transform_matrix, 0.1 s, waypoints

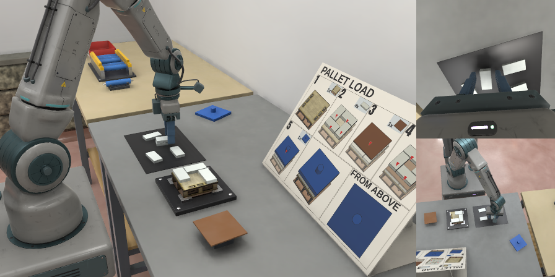R 420 223 26, 0 0 -100, -20 -98 0, 44. Base. Camera 88 -769 552, 37 81 -46, 91 -42 0
matrix: 0.981 -0.196 -0.004 0.420 -0.196 -0.981 0.004 0.223 -0.005 -0.003 -1.000 0.026; gripper: 0.044
base: 0.000 0.000 0.000

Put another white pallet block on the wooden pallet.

matrix: 0.982 -0.188 -0.006 0.421 -0.188 -0.982 -0.002 0.223 -0.005 0.003 -1.000 0.027; gripper: 0.019
base: 0.000 0.000 -0.001
